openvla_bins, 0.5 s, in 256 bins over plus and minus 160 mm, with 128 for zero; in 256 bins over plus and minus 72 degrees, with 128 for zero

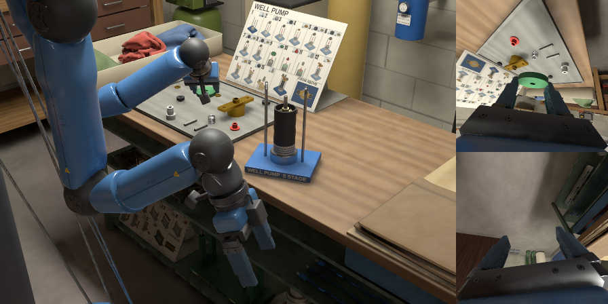R 52 193 1006, 36 87 34, 35 -46 81, 94. L -63 -184 1614, 9 28 96, -100 2 9, 53. Base. Camera 794, -2 -87 -49

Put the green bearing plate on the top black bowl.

128 128 128 128 128 128 255 169 145 42 130 143 136 132 128 128 128
